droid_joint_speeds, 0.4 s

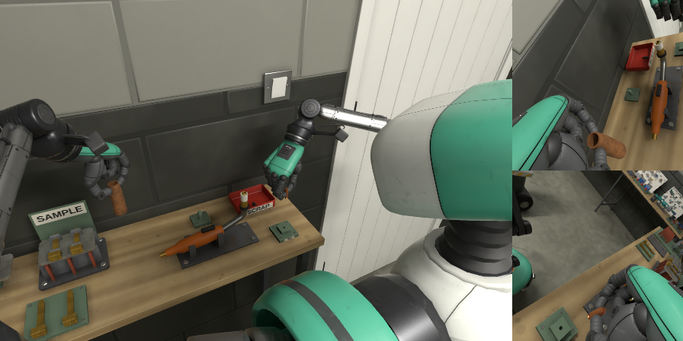R joints 96 33 -80 86 120 -80 -61, 477 -26 129, 0 0 -100, -40 92 0, 0, tips 17 35 106, 19 55 108, 6 45 63, -10 43 56, -22 41 51. L joints -49 108 75 87 118 -74 -31, 527 351 242, 0 0 -100, -70 72 0, 8, tips 17 -31 108, 18 -63 109, 6 -45 63, -10 -43 56, -22 -42 51. Torso joints 226. Base. Camera -53 342 639, 73 -39 -56, -47 -88 1

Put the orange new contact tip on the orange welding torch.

[0.21, -0.72, 0.04, -0.87, 0.12, -0.40, -0.33, 1.00, 0.000, 0.000, 0.000, 0.000, 0.000, 0.000, 0.000, 0.000, 0.000, 0.000, 0.000, 0.000, 0.000, 0.000, 0.000, 0.00, 0.00, 0.00, 0.00, 0.00, 0.00, 0.00, 1.00, 0.000, 0.000, 0.000, 0.000, 0.000, 0.000, 0.000, 0.000, 0.000, 0.000, 0.000, 0.000, 0.000, 0.000, 0.000, 0.000, 0.000, 0.000, 0.000]
